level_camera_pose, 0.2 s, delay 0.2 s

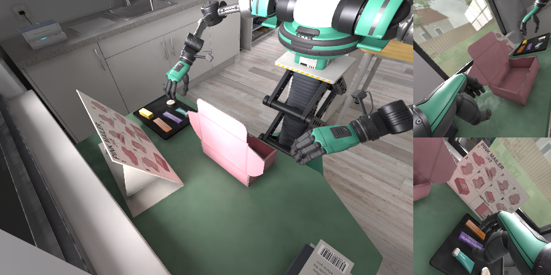R -165 512 772, -14 99 -6, -65 -13 -74, 45, tips 15 17 124, 21 77 125, 4 77 125, -12 77 121, -27 79 109. L 236 491 398, -38 92 10, 92 37 11, 40, tips 15 -19 124, 21 -74 126, 4 -74 125, -13 -75 121, -28 -76 109. Base. Camera 643, -6 71 70, 100 9 0
R459628443486599494435487426045t500500500i500500500m500500500r500500500l500500500 L559623350462592510592537511040t500500500i500500500m500500500r500500500l500500500 B500500500

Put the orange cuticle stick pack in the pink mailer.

R444638433492600502428495431045 Ll500501500
